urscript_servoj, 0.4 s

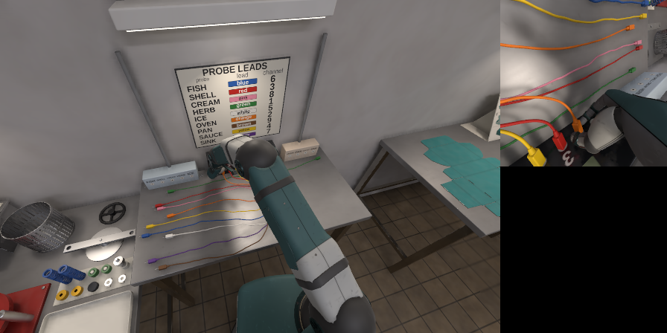R joints -30 59 75 19 -97, 673 308 898, 66 -31 -68, -23 78 -58, 9, tips 16 31 124, 15 66 126, 7 44 65. Torso joints 710. Base. Head 0 48. Camera 19 173 1661, 67 -1 -74, -1 -100 0
servoj([-0.5173, 1.0359, 1.3095, 0.3328, -1.6904])
rq_move(232)
set_thumb([0.016, 0.031, 0.124])
set_index([0.015, 0.066, 0.126])
set_middle([0.007, 0.044, 0.065])
set_torso([0.710])
set_base([0.000, 0.000, 0.0000])
set_head([-0.0086, 0.8391])

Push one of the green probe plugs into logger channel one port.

servoj([-0.5337, 0.9606, 1.4025, 0.3027, -1.6821])
rq_move(228)
set_thumb([0.015, 0.029, 0.125])
set_index([0.016, 0.065, 0.125])
set_middle([0.007, 0.044, 0.071])
set_base([0.000, 0.000, 0.0002])
set_head([-0.0086, 0.8373])
